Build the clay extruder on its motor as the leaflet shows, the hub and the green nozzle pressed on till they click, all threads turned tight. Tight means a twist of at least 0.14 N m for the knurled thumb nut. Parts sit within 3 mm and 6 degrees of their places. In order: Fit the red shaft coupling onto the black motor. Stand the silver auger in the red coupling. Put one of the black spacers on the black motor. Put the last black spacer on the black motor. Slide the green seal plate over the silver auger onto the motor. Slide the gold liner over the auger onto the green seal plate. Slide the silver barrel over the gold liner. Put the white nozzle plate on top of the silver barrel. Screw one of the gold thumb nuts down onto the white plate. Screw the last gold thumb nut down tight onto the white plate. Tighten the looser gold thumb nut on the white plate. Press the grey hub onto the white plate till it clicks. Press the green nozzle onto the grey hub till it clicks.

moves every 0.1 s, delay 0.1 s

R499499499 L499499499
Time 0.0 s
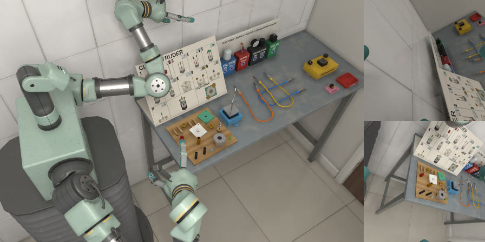C551 R499721381488553584595482525142t500418647i571541647m429541647e489747295 L500685537576535555558502419142t500582647i571459647m429459647e480719469

R499496499 L499496499
R499489499e500490501 L499489499e499493500
R498479499e500481502 L498480498e499483500
R498472499e500474501 L498473498e499477500
R498473498e499474500 L498473498e499477500
R498479498e499479498 L498479499e499483500
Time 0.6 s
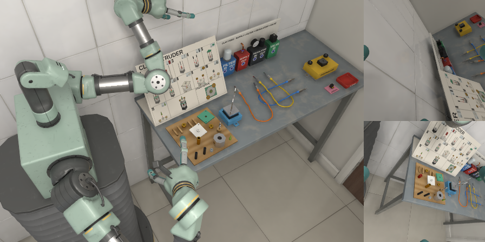C551 R499714381488553584595482525142t500418647i571541647m429541647e490739295 L500678536576535555558502419142t500582647i571459647m429459647e480711469

R499488499 L498488499e499491500
Le500500500
L499500499
hold
hold
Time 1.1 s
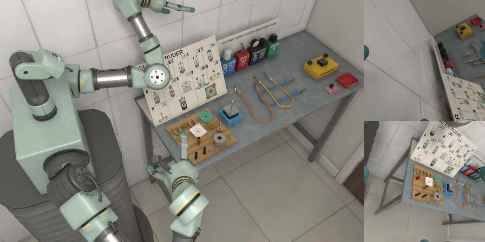C551 R499710381488553584595482525142t500418647i571541647m429541647e489736295 L500674537576535555558502419142t500582647i571459647m429459647e480708469

hold
R498498498
B500494505
B501485513
B503473523
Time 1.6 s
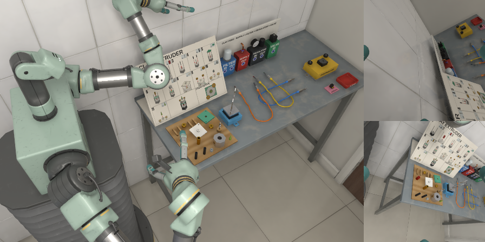C551 R500710382486553584595482527142t500418647i571541647m429541647e492736294 L499674537575535556560502420142t500582647i571459647m429459647e480708467

B505463532
B506453539
B506447544
B507443548
B507442550
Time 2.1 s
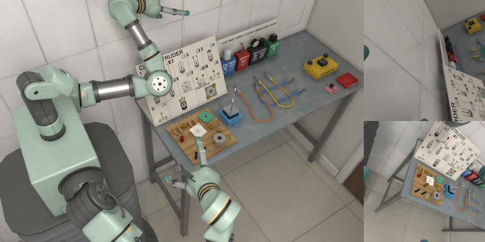C551 R513710374476553581591482538142t500418647i571541647m429541647e511736288 L493674528567535565569502428142t500582647i571459647m429459647e481708460

B508442549
B507446546
B506451542
B505459536
B504467528
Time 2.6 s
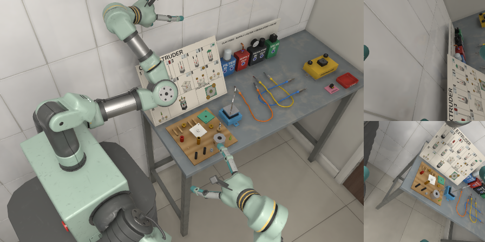C551 R532711369462553576582482554142t500418647i571541647m429541647e549736285 L485674517555535576581502441142t500582647i571459647m429459647e486708447

B502478519
B501489509
B500496505
B501495508
B502490516
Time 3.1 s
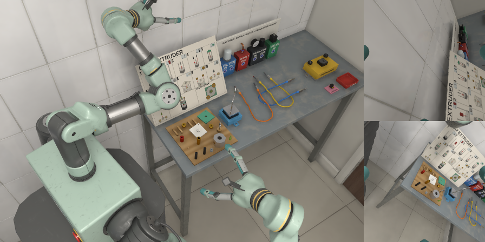C551 R535710369459553574580482557142t500418647i571541647m429541647e556736285 L482674515552535578583502444142t500582647i571459647m429459647e487707445

B504485524
B505480532
B506475540
B507470547
B508466553
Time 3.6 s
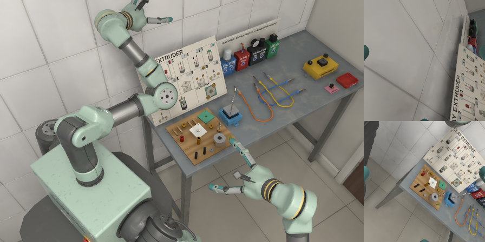C551 R542710374451553569574482565142t500418647i571541647m429541647e569736291 L473674514543535583589502454142t500582647i571459647m429459647e485708444

B509463559
B510460565
B511457570
B512454574
B513451578
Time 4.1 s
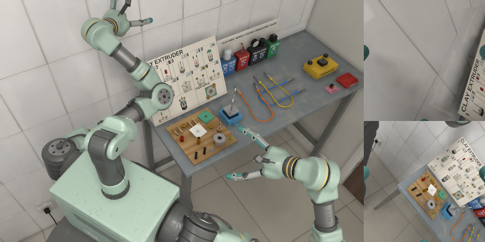C551 R552710387437553557557482580142t500418647i571541647m429541647e597736312 L453674507523535591597502475142t500582647i571459647m429459647e482708442

B514449582
B515447585
B515446586
B515446587
B516446588
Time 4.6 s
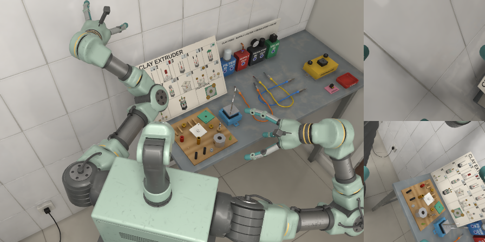C551 R562710407423553535530482594142t500418647i571541647m429541647e626736348 L432674493495535594600502505142t500582647i571459647m429459647e478708439

B516445588
B515446587
B514447586
B514448583
B514450580
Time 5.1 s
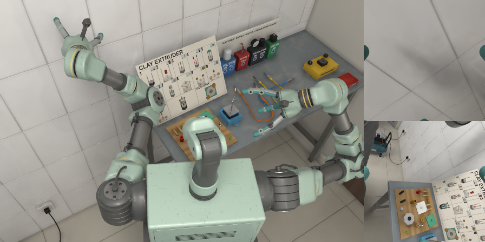C551 R564710430416553509500482598142t500418647i571541647m429541647e644736394 L414674471466535587593502536142t500582647i571459647m429459647e475708434

B513453576
B512455573
B511458568
B510461562
B509465556
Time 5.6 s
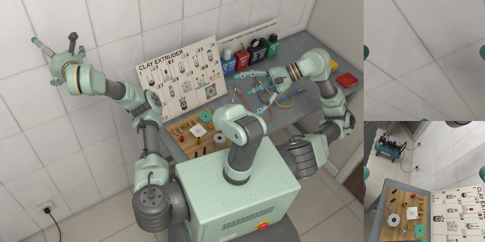C551 R561710450416553487474482595142t500418647i571541647m429541647e647736437 L405674450444535575581502559142t500582647i571459647m429459647e473708430

B508469550
B507473543
B505477536
B504482529
B503487521
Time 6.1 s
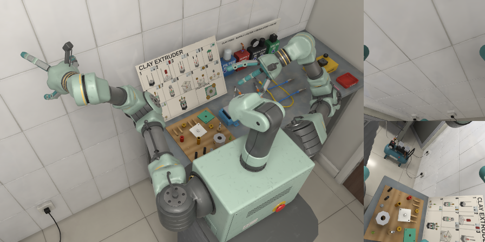C551 R556710461419553474459482589142t500418647i571541647m429541647e643736464 L403674436433535565570502571142t500582647i571459647m429459647e473708427

B502492513
hold
hold
hold
E492501
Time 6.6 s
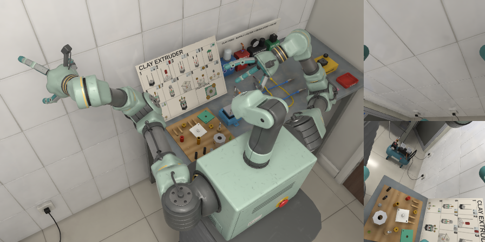C551 R555710463420553471456482588142t500418647i571541647m429541647e641736470 L402674433431535563568502573142t500582647i571459647m429459647e473707426

E468504
E435509
E403513
E384515
E383515
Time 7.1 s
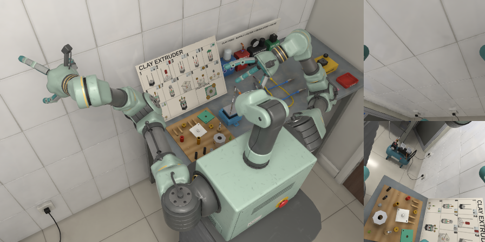C551 R555710463420553471456482588142t500418647i571541647m429541647e642736470 L403674433431535563568502573142t500582647i571459647m429459647e473708426

E402513
E435509
hold
hold
hold
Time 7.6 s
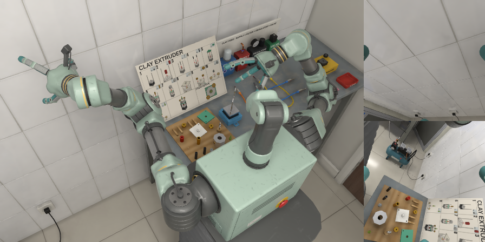C551 R555710463420553471456482588142t500418647i571541647m429541647e641736470 L402674433431535563568502573142t500582647i571459647m429459647e473708426

hold
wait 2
R492505499501500498500t500503500i497498500m503498500
R483512501501501495500t500512500i490494500m510494500
R469523503502502490500i490494500m510494500
R459530504503503485500t500510499i491495499m509495499
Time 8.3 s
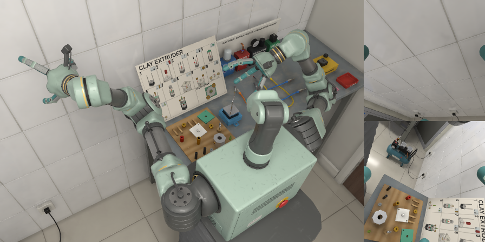C551 R553712463421555472456482588137t500423647i566538647m434538647e640735471 L403674433431535563568502573142t500582647i571459647m429459647e473708426

R452535505504503481500t500507500i491495500m509495500
R451536505505504479500t500505500i490495500m510495500e449487530
R453536505505504479500t500505500i490494500m510494500e444487527
R456535505506504478500t500506500i490494500m510494500e443487524
R459535504506504478500t500508500i490494500m510494500e443484520
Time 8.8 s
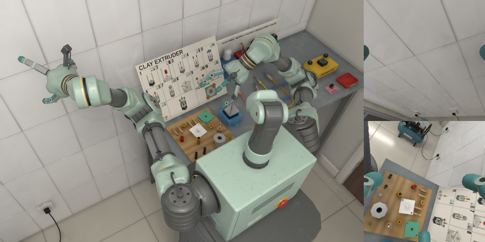C551 R532730466440578480456489589102t500437647i549529647m451529647e617729483 L402674433431535563568502573142t500582647i571459647m429459647e473708426

R461536504505504478500t500508500i490494500m510494500
R462539503505504478500t500509500i490494500m510494500
R464542503505504478500t500509500i490494500m510494500
R466546503506504478500t500509500i489494500m511494500
R469550503505504478500t500511500i489494500m511494500
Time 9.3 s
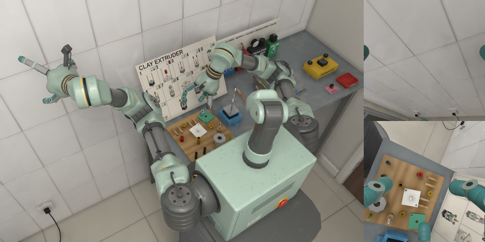C551 R517746468466594489459495591074t500449647i536521647m464521647e597724487 L402674433431535563568502573142t500582647i571459647m429459647e473707426

R473554502505504479500t500512500i489494500m511494500
R477557501505503481500t500512500i490494500m510494500
R484558501504503486500t500512500i495497500m505497500
R490554500503502491500t500513500i496498500m504498500e477514493
R495543500t500505498i493496497m507496497e489512495
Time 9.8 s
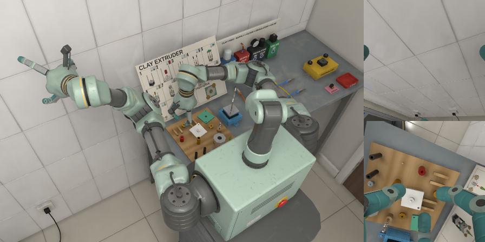C551 R505771469496600499463500593039t500467647i522513647m478513647e575724485 L402674433431535563568502573142t500582647i571459647m429459647e473707426

R498528499501500498500t500518492i476486486m524486486
R500514499500500500500t500503499i497498498m503498498
Rt500514495i487492492m513492492
R501500499t500495505i513508507m487508507
Rt500495504
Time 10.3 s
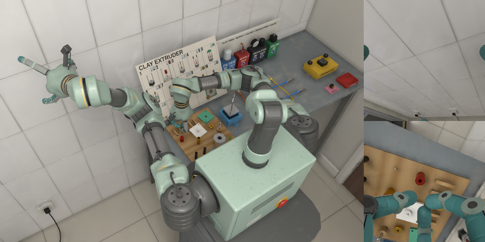C551 R504784469500600500464500593009t500482643i509505641m491505641e573728484 L402674433431535563568502573142t500582647i571459647m429459647e473707426

hold
Rt500497501i505503502m495503502
hold
R501498498
R501497498
hold
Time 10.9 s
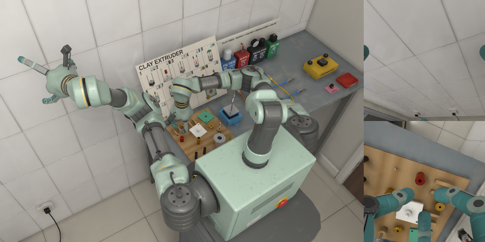C551 R504784469500600500464500593029t500477647i519511647m481511647e573728484 L402674433431535563568502573142t500582647i571459647m429459647e473707426

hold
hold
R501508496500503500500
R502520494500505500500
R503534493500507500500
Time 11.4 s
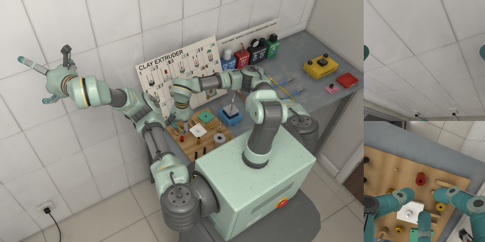C551 R504785468500600500465500594029t500477647i519511647m481511647e573728484 L402674433431535563568502573142t500582647i571459647m429459647e473707426

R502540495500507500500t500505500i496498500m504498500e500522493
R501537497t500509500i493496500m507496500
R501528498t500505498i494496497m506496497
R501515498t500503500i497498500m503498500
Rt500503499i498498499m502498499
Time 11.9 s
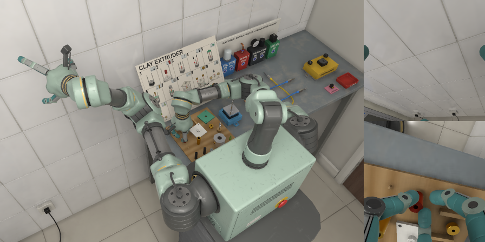C551 R505801467500600500472500596016t500483646i513508645m487508645e574737481 L402674433431535563568502573142t500582647i571459647m429459647e473707426

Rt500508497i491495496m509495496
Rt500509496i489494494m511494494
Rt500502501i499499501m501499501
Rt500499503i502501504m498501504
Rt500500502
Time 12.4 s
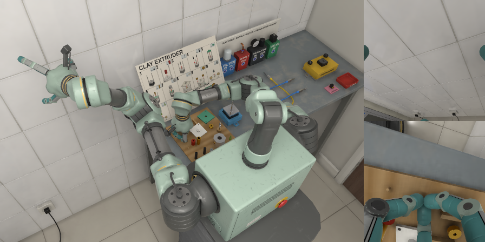C551 R505801467500600500472500596005t500489646i509505645m491505645e574737481 L402674433431535563568502573142t500582647i571459647m429459647e473707426

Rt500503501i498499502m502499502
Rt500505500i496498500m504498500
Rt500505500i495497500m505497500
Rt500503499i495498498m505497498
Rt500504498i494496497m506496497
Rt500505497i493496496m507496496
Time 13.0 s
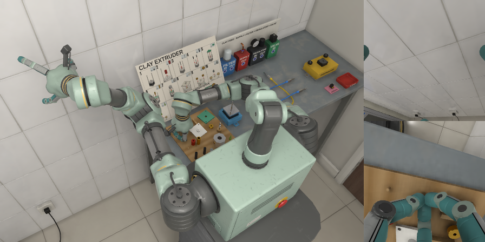C551 R505801467500600500472500596000t500493647i507504647m493504647e574737481 L402674433431535563568502573142t500582647i571459647m429459647e473707426

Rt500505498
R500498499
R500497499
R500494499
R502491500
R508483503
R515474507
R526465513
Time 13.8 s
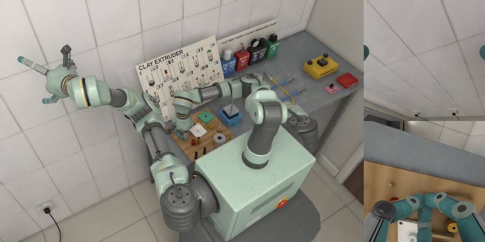C551 R506798468500600500472500596000t500493647i507504647m494504647e574736482 L402674433431535563568502573142t500582647i571459647m429459647e473707426

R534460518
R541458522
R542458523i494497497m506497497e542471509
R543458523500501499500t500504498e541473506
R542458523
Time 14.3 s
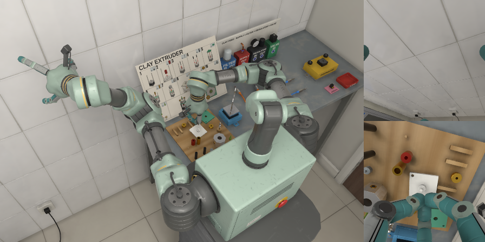C551 R522780477499600500472500596000t500493647i507504647m494504647e589723487 L402674433431535563568502573142t500582647i571459647m429459647e473707426

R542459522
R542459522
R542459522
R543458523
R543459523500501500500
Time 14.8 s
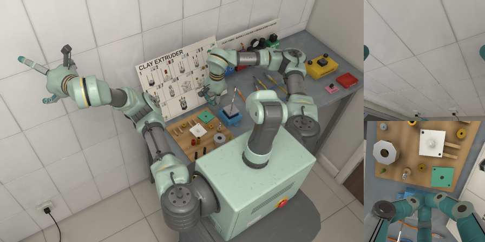C551 R542761490500600500473500596000t500493647i507504647m494504648e612708488 L402674433431535563568502573142t500582647i571459647m429459647e473707426

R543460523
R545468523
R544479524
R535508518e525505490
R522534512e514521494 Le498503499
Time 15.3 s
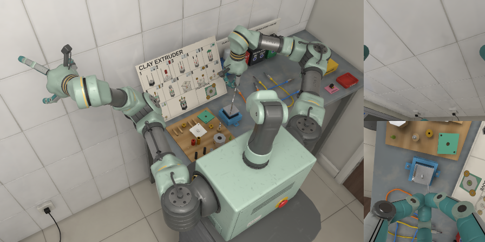C551 R559749501500600500474500596000t500493647i507504647m494504648e626700484 L403674433431535563568502573142t500582647i571459647m429459647e473707426

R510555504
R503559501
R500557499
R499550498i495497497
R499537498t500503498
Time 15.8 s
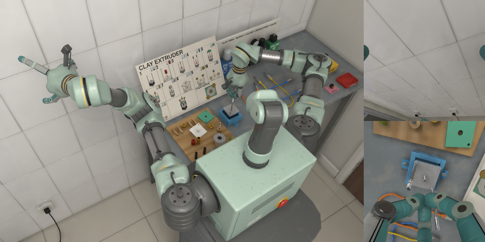C551 R563772503500600500474500596000t500493647i507504647m494504648e630711482 L402674433431535563568502573142t500582647i571459647m429459647e473708426

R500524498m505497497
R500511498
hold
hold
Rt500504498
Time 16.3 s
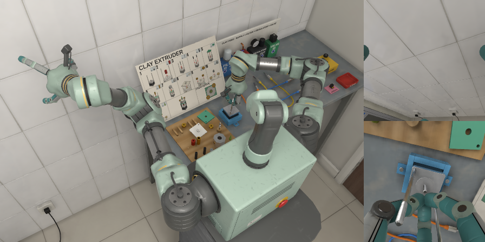C551 R563781503500600500474500596000t500493647i507504647m493504647e630716482 L402674433431535563568502573142t500582647i571459647m429459647e473707426

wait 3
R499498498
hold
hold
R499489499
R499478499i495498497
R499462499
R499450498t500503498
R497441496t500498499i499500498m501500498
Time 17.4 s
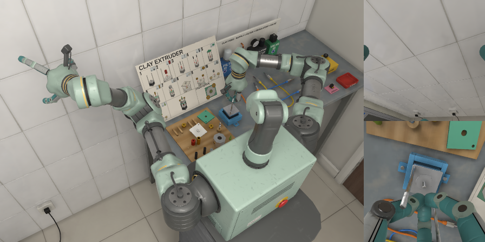C551 R563775503500600500474500596000t500493647i507504647m494504647e630713482 L402674433431535563568502573142t500582647i571459647m429459647e473707426

R492441492500499500500t500490500i508505500m492505500
R479455481500496500500t500484500i513508500m487508500
R466475471500493499500i513508500m487508500
R457497463500490499500i508505500m492505500
R454512461500489500500e459513514 Le498503499
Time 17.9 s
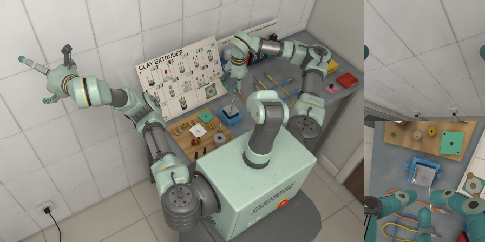C551 R555754496500600500469500595027t500477646i518511646m482511647e622702485 L403674433431535563568502573142t500582647i571459647m429459647e473708426

R455521461500488500500e459521512
R455524462500488500500t500501500i500499500m500499500e454522511
R456525462500487500500
R456527462500487500500
R457527462499487501500
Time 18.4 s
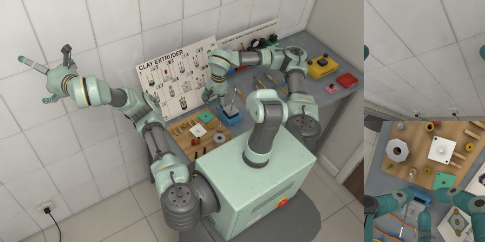C551 R538763481501600501453500588030t500477646i520512646m480512647e607709489 L402674433431535563568502573142t500582647i571459647m429459647e473708426

R458530464500488501500
R463538468500489500500
R468544473500491500500
R479548481500493500500e475535492
R488547488e487536491
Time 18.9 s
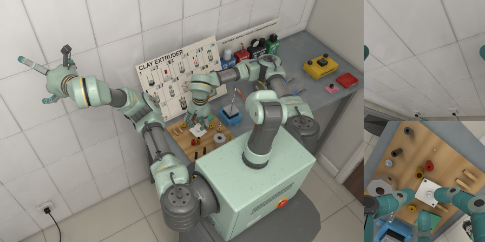C551 R521778465501600500438500578030t500477646i520511646m480511647e586719488 L402674433431535563568502573142t500582647i571459647m429459647e473707426

R496537494
R499525497500500501500
R500512499
hold
hold
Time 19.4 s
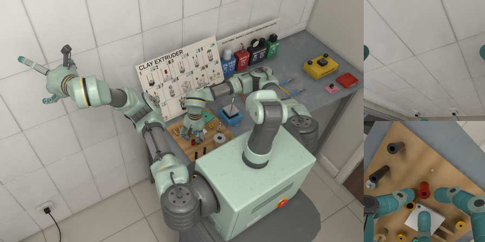C551 R517794462500600500435500576030t500477646i520511646m480511647e583730485 L402674433431535563568502573142t500582647i571459647m429459647e473707426

hold
R501503499
R501509499
R502514499
R501515499t500504500i497498500m504498500
R501513499t500511500i490495500m509495500
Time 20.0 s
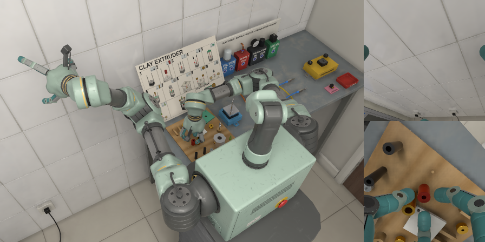C551 R518797462500600500436500576030t500477646i520511646m480511647e584732485 L402674433431535563568502573142t500582647i571459647m429459647e473707426

R500509499t500504499i495497498m505497498
R500504499t500502500i498499500m502499500
Rt500502499i498499499m502499499
Rt500508497i491495496m510495496
Rt500513494i484491491m517491491
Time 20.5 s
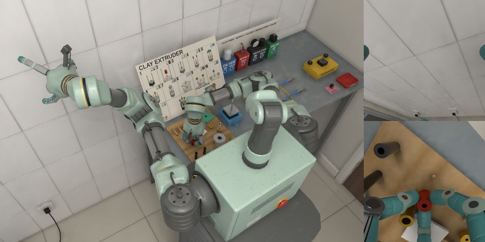C551 R518801462500600500436500576017t500484646i515508646m486508646e584734484 L402674433431535563568502573142t500582647i571459647m429459647e473707426

Rt500515493i482489489m519489489
Rt500514493i482490490
Ri482491490
Ri483492490
hold
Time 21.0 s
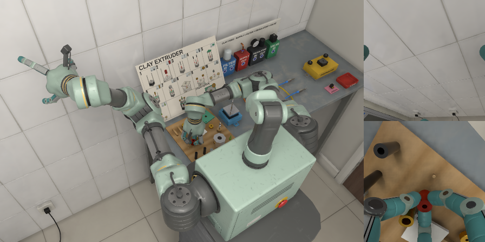C551 R518801462500600500435500576012t500486646i513506645m487508646e584734484 L402674433431535563568502573142t500582647i571459647m429459647e473707426

R500497499
R500495499
R500490499
R501480499
R501468499
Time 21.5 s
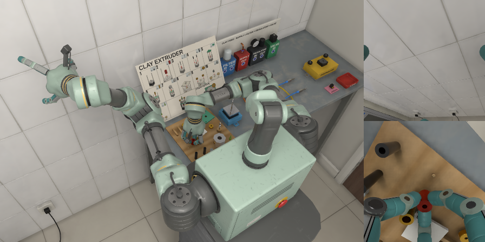C551 R518799462500600500435500576012t500486646i512506645m487508646e584732484 L402674433431535563568502573142t500582647i571459647m429459647e473707426

R500454499
R501445499i482493490m518488489e498469508
R504439502500501500500e502465508
R510439506500502500500e508464507
R519444515500505500500e519466506
